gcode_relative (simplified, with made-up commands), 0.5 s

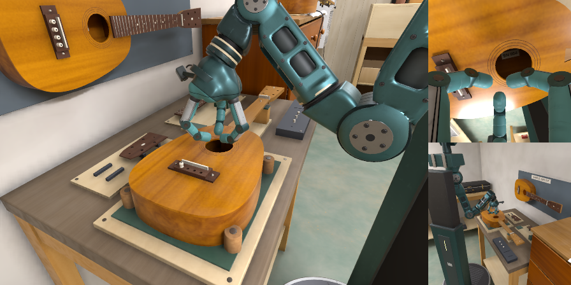R 328 -220 105, 1 1 -100, -100 -3 -1, 22, tips 0 -20 136, 17 10 136, -17 10 136. Base. Camera 457 192 343, -25 -83 -50, -95 30 -2

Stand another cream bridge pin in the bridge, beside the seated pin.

G91 G1 X-100.9 Y-52.5 Z-1.4 A-0.3 B0.4 C-18.2 S20.9
M100 (thumb) 0.0 1.1 0.0
M100 (index) -1.0 -0.7 0.0
M100 (middle) 1.5 -0.9 0.1
